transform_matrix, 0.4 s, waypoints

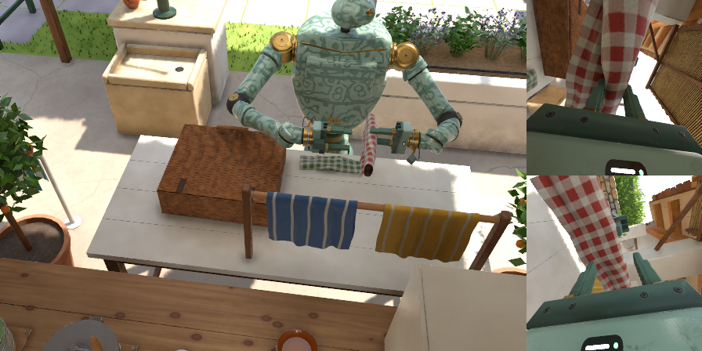R 515 39 337, -1 100 1, 0 -1 100, 65. L 478 125 335, 0 -100 1, -1 1 100, 32. Base. Camera 1771 -70 1474, -67 -10 -73, -14 99 0
right matrix: -1.000 0.003 -0.005 0.515 -0.005 -0.011 1.000 0.039 0.003 1.000 0.011 0.337; gripper: 0.065
left matrix: 1.000 -0.006 0.003 0.478 0.003 0.006 -1.000 0.125 0.006 1.000 0.006 0.335; gripper: 0.032
base: 0.000 0.000 0.000

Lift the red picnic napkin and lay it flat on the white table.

right matrix: -1.000 0.003 -0.005 0.514 -0.005 -0.010 1.000 0.063 0.003 1.000 0.011 0.337
left matrix: 1.000 -0.007 0.003 0.478 0.003 0.009 -1.000 0.125 0.007 1.000 0.009 0.335; gripper: 0.028
